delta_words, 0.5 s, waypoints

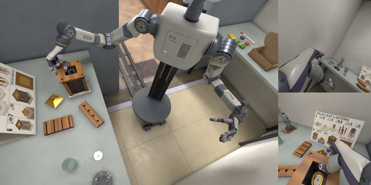R -368 652 504, 22 86 -46, -90 0 -44, 18, tips 16 23 124, 15 68 125, 6 45 63, -10 43 56, -22 42 51. L 505 678 221, -98 19 -6, 2 40 92, 96, tips 15 12 123, 21 -106 124, 4 -106 125, -13 -107 122, -28 -104 102. Base. Camera 855, 10 85 52, 99 -12 0

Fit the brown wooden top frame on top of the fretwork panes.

R left 1 down 1 ccw 1 close 15t502525493i503476492m500500500r500500500l500500500 L right 0 B500500500
